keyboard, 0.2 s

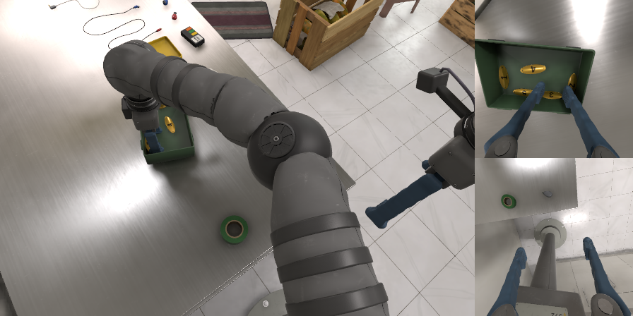R 297 419 169, 0 100 0, 80 0 59, 124. L -145 672 389, 0 100 1, 18 1 -98, 40. Camera 700, 8 89 45, 100 -9 0

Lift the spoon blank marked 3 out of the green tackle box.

L> a1 s1
